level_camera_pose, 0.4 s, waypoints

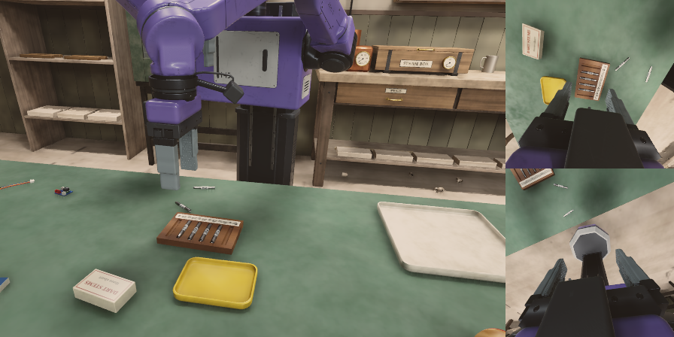R -145 60 749, 0 100 0, -94 0 35, 94. L -113 212 468, 0 100 0, 19 0 98, 66. Camera 1096, 1 40 92, 100 -3 0
R464515437500600500406500535094 L472553367500600500519500598066

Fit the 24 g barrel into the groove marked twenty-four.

done
